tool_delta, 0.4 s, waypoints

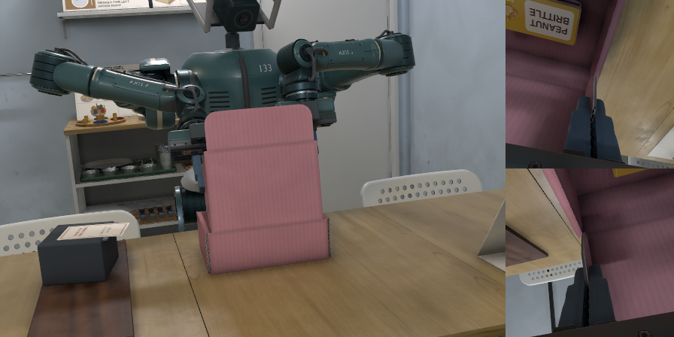R -103 246 1028, 15 65 -75, 98 0 19, 2. L 96 229 1070, 6 95 -31, 98 0 21, 2. Base. Camera 398, -1 21 98, 100 6 0

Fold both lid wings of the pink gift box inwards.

R523505502505478507498 L522496512500477491498 B500500500
